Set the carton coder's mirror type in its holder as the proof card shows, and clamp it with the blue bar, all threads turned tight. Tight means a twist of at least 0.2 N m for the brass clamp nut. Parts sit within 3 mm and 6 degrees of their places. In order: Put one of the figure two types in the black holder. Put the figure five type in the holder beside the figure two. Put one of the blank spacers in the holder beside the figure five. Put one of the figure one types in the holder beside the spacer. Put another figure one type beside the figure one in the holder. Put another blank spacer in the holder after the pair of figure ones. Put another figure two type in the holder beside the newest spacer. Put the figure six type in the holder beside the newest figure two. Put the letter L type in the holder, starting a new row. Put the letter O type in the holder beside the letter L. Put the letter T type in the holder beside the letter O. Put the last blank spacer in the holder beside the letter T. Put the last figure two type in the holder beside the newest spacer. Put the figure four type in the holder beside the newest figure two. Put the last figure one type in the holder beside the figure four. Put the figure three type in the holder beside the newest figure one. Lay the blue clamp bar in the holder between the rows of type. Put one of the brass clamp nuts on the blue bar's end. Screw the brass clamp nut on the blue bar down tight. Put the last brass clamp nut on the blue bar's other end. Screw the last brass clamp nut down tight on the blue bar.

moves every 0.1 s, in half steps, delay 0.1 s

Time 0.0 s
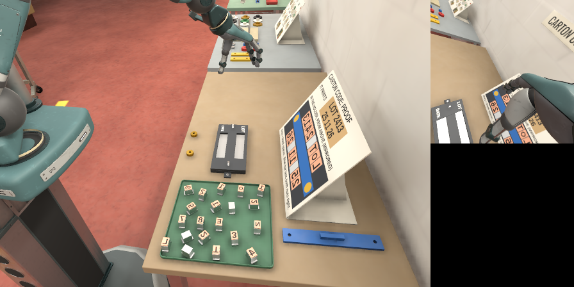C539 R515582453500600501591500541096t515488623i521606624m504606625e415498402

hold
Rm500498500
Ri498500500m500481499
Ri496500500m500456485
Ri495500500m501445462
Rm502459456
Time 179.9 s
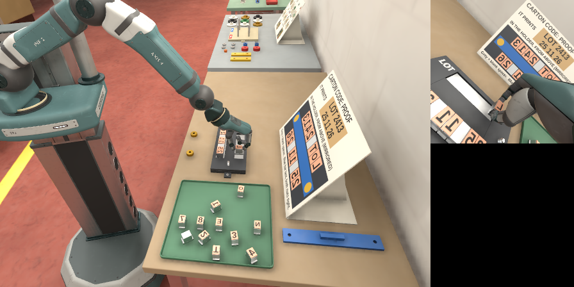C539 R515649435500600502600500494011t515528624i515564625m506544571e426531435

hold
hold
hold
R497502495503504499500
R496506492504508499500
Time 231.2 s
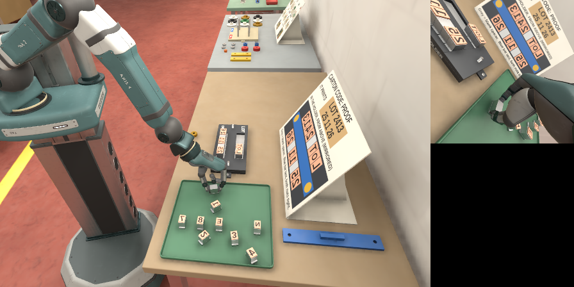C539 R493656397499598482600500494011t514527624i515563625m506544571e422527417

R500502494532544494500
R498502493530544491500
R496502494529544489500
R496504494530544487500
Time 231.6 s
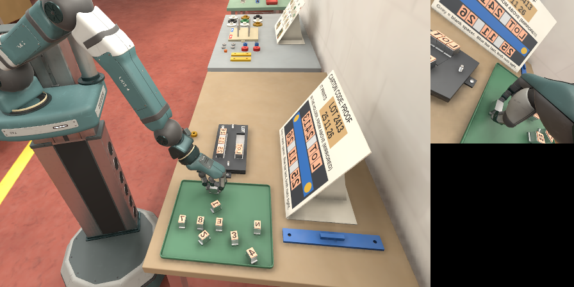C539 R493656397502600505593500463011t514527624i515563625m506544571e421528415

R496504494526540485500t502504500
R497504497516526489500
R499502497
R498492499
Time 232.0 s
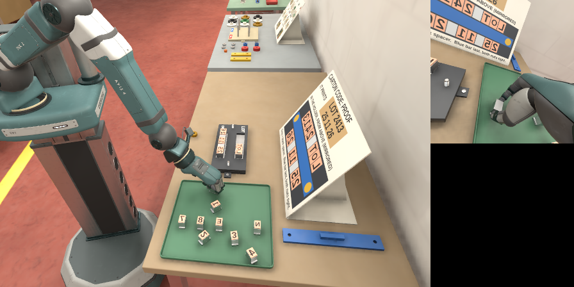C539 R493656397514597518582500442011t515527625i515563625m506544571e421528414

R500476500
R501454503
R504440508500498500500
R516448535499492502500
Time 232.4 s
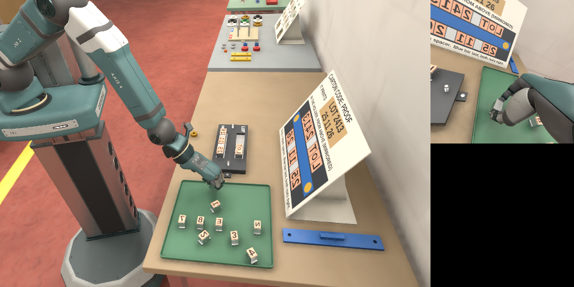C539 R493650397514597518582499442011t516527625i515563625m506544571e419525415

R531466567499484502500
R545484599497476501500
R553492619497472501500
R559496629497472501500
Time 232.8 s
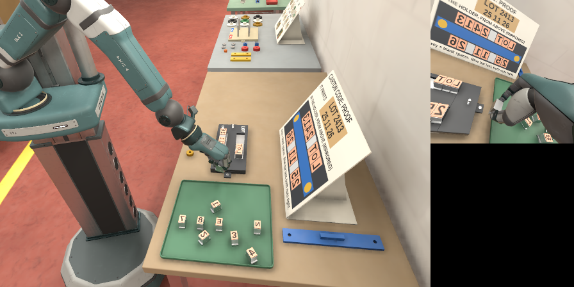C539 R500644412510598519588500453011t516527625i515563625m506544571e418520422

R559498629500472500500
R557498628498474499500t499503499
R553500621498476499500
R541508598500482500500
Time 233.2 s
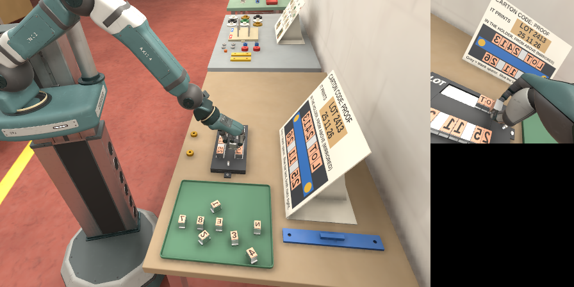C539 R511643437506598519596500471011t515527625i515563625m506544571e422524433

R529520566500488500500
R515530532
R505536510
R500526500
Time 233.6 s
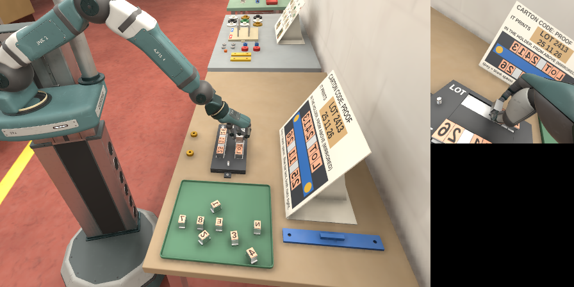C539 R517648449504598519598500478011t515527625i515563625m506544571e426531440

R498514499
hold
hold
hold
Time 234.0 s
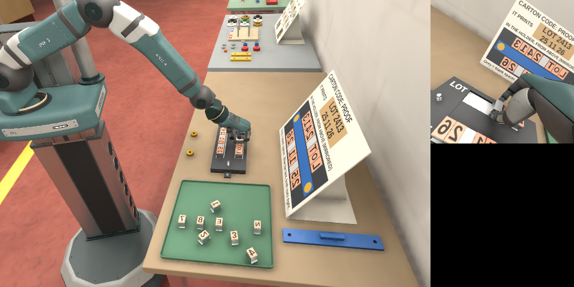C539 R516651449504598519598500478011t515527625i515563625m506544571e428533440

R500500494
R501502490501502498500
R499506489503504499500
R499508491
R499510496
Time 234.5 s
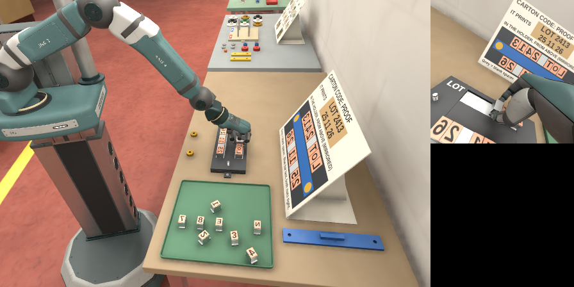C539 R517652447505598519597499477011t515527625i515563625m506544571e428534439

R501510496500500500500
R501510498
R501506498
hold
